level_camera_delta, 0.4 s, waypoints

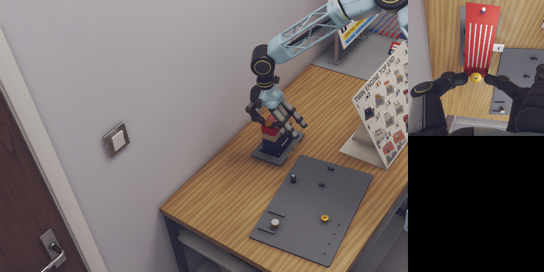R 60 1266 1509, 0 100 0, 85 0 -53, 32, tips 0 -29 158, 30 125 157, 0 27 160, -30 121 160. Camera 1424, -9 65 76, 99 14 0

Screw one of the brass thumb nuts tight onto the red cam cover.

R500503500500500500488t500505500i500499500m500492500r500504496
